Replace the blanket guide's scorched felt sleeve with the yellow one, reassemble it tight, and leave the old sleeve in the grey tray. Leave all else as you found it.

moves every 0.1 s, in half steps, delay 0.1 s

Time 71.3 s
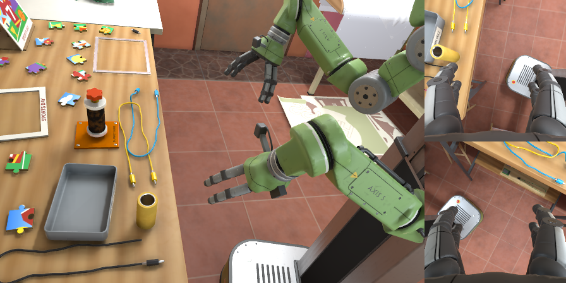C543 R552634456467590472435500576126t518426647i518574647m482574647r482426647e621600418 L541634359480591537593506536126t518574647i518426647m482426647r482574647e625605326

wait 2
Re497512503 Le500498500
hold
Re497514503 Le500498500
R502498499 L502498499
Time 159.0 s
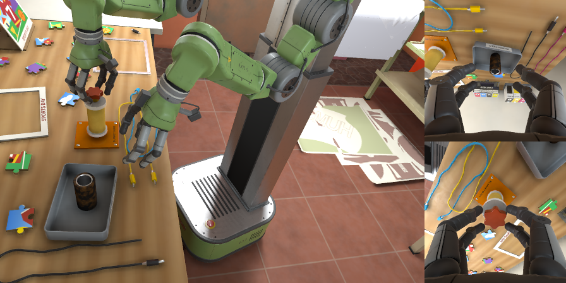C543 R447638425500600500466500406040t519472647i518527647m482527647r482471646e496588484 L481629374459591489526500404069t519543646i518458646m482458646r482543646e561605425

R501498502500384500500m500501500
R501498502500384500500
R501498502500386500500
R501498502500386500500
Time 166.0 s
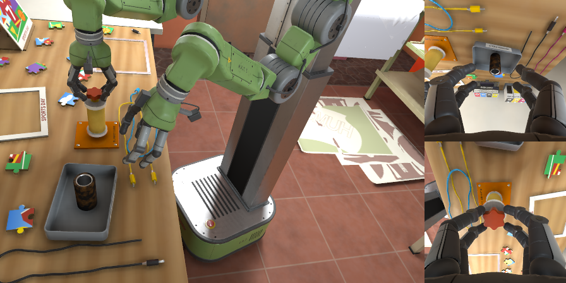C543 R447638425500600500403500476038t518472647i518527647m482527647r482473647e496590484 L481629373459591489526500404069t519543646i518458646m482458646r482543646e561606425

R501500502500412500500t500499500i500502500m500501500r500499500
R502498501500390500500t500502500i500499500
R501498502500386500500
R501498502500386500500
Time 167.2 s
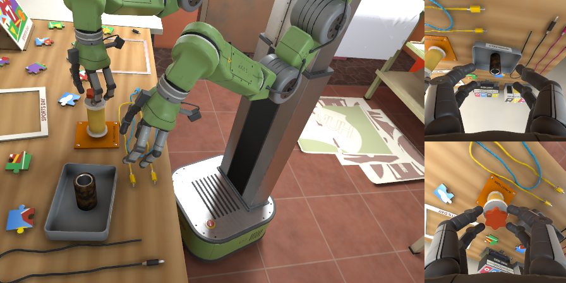C543 R447638425500600499585500448040t518472647i518528646m482528647r482472647e496584485 L481629373459591489526500404069t519543646i518458646m482458646r482543646e561606425

R501498502502386501500
R501498502502386501500
R501500502500386500500
R501500502500386500500
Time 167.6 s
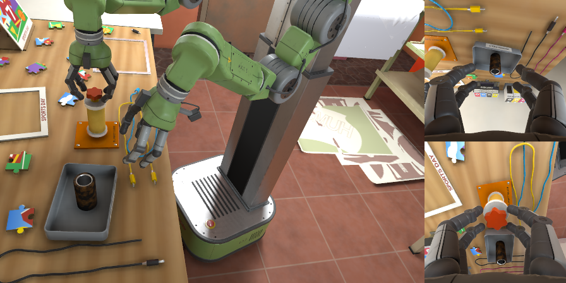C543 R447638425500600500596500527040t518472647i518528646m482528647r482472647e496582485 L481629373459591489526500404069t519543646i518458646m482458646r482543646e561606425

R501498502500384500500
R501498502500384500500
R501498502500386500500e500480500 Le498502499
R501498502499386502500
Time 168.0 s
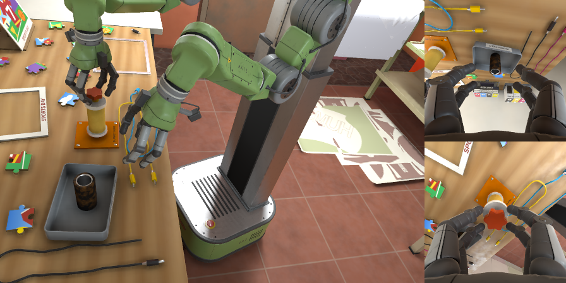C543 R447638425500600500545500589040t518472647i518528646m482528647r482472647e496579485 L481629374459591489526500404069t519543646i518458646m482458646r482543646e561606425

R501498502500386500500 Le499490498
R501498502500386500500
R499498502500386500500
R501498502500386500500
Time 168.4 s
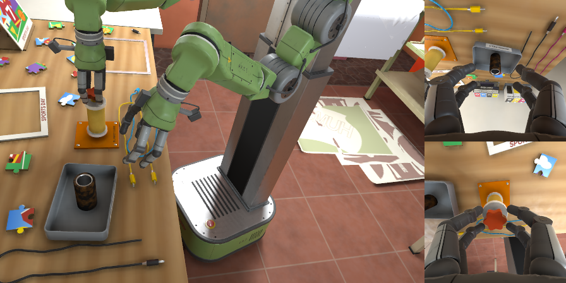C543 R447638425500600500466500594040t518472647i518528646m482528647r482472647e496576485 L481629374459591489526500404069t519543646i518458646m482458646r482543646e561606425

R501498502500386500500
R501498502500386500500
R501498502500394500500
R501498502500430500500
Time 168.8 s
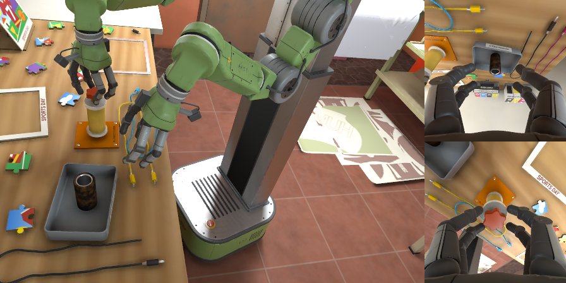C543 R447638425500600500409500541040t518472647i518528646m482528647r482472647e496573485 L481629373459591489526500404069t519543646i518458646m482458646r482543646e561606425

hold
hold
hold
Rt500505500i500495500m500494500r500506500
R501498502498500499500t500511500i500489500m500489500r500511500
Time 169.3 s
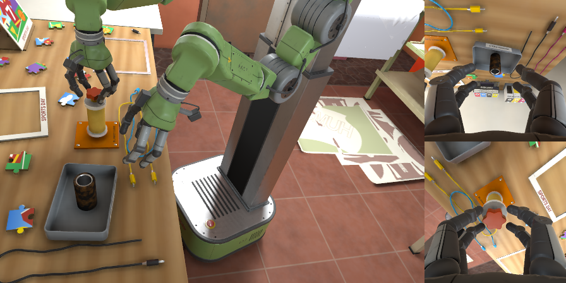C543 R447638425500600500404500529038t518473647i518527646m482527647r482473647e496572485 L481629373459591489526500404069t519543646i518458646m482458646r482543646e561606425

Rt500512500i500488500m500488500r500512500
R501498502500506500500t500511500i500488500m500489500r500511500
R499498502500544500500t500503498i500496498m500495498r500506498
R499500504500588500500t500510494i500486493m500485492r500516492
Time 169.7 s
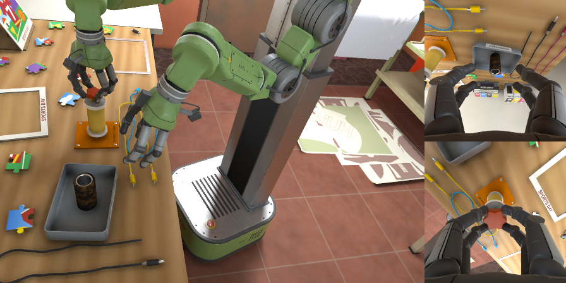C543 R447638425500600500408500540021t518481648i518518647m482518648r482481648e496573485 L481629373459591489526500404069t519543646i518458646m482458646r482543646e561606425

R499500504500610500500t500516492i500478489m500476488r500524488
R499498502500614500500t500518492i500477489m500476488r500526487
R499496502500614500500t500518492i500477489m500475488r500527487
R499496502499614502500r500526487
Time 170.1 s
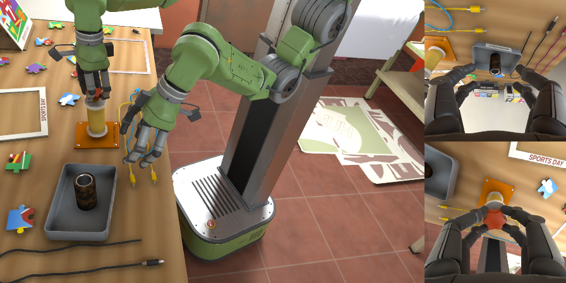C543 R447639425500600500475500597018t518483646i518517645m482517646r482482646e496576485 L481629373459591489526500404069t519543646i518458646m482458646r482543646e561606425

R499496502499616502500
R499496502500616500500
R498496501500614500500
R498496501500614500500e497506497
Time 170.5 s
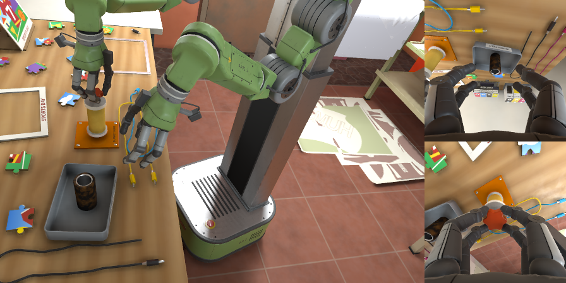C543 R447639425500600500545500589018t518483645i518517645m482517646r482483646e496580485 L481629373459591489526500404069t519543646i518458646m482458646r482543646e561606425

R499496502499614502500
R499496502499614502500
R498496501498614499500
R498496501498616499500
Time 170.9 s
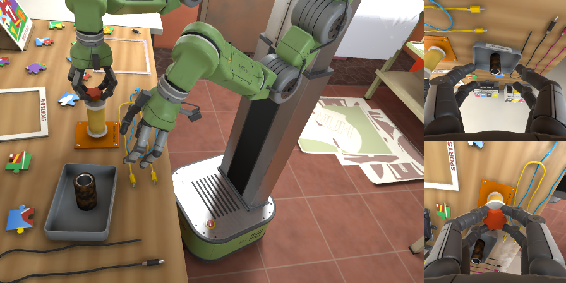C543 R447639425500600500596500528018t518483645i518517645m482517646r482483646e496582485 L481629373459591489526500404069t519543646i518458646m482458646r482543646e561606425

R498498501500616500500
R499498502499616502500
R497498503499614502500
R497498503500614500500
